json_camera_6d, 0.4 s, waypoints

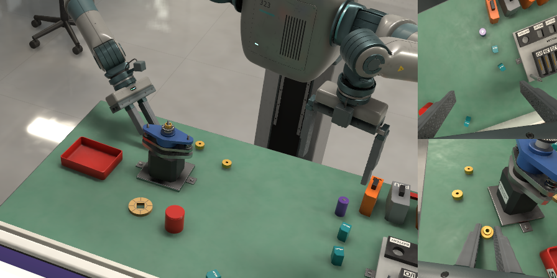R -144 4 1650, 47 88 10, -66 42 -62, 25. L 257 50 1243, -8 78 61, 83 40 -40, 128. Camera 1051, 8 -78 -62
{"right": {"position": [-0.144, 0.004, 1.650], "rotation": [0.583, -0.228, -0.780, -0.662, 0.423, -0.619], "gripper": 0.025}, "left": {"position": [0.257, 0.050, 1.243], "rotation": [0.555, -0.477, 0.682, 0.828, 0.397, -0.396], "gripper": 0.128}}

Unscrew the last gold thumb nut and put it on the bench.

{"right": {"position": [-0.172, -0.018, 1.641], "rotation": [0.751, -0.061, -0.658, -0.559, 0.472, -0.682], "gripper": 0.017}, "left": {"position": [0.257, 0.050, 1.243], "rotation": [0.555, -0.481, 0.678, 0.828, 0.395, -0.398], "gripper": 0.128}}
